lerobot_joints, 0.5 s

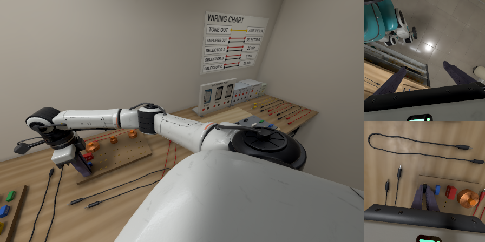R joints 77 21 -72 60 -107 95 -19, 592 -172 896, 0 0 -100, 82 -57 0, 11. L joints 144 77 -102 125 125 -115 55, 270 330 1143, 0 0 -100, 0 100 0, 128. Torso joints 369. Base. Head -64 35. Camera 108 -79 1356, 36 -74 -57, -90 -44 0
{"right_j1.pos": 77.0, "right_j2.pos": 20.9, "right_j3.pos": -71.7, "right_j4.pos": 60.2, "right_j5.pos": -107.4, "right_j6.pos": 95.5, "right_j7.pos": -18.8, "right_grip.pos": 8, "left_j1.pos": 143.9, "left_j2.pos": 77.3, "left_j3.pos": -101.6, "left_j4.pos": 125.4, "left_j5.pos": 125.5, "left_j6.pos": -115.5, "left_j7.pos": 55.1, "left_grip.pos": 100, "t1.pos": 369.0, "forward.pos": 0.0, "left.pos": 0.0, "turn_left.pos": 0.0, "pan.pos": -64.2, "tilt.pos": 34.8}

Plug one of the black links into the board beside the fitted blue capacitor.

{"right_j1.pos": 75.8, "right_j2.pos": 20.4, "right_j3.pos": -72.2, "right_j4.pos": 58.9, "right_j5.pos": -107.9, "right_j6.pos": 93.9, "right_j7.pos": -19.5, "right_grip.pos": 0, "left_j1.pos": 143.7, "left_j2.pos": 77.0, "left_j3.pos": -101.7, "left_j4.pos": 125.1, "left_j5.pos": 125.3, "left_j6.pos": -115.3, "left_j7.pos": 55.0, "left_grip.pos": 100, "t1.pos": 368.9, "forward.pos": 0.0, "left.pos": 0.0, "turn_left.pos": 0.0, "pan.pos": -64.1, "tilt.pos": 34.8}
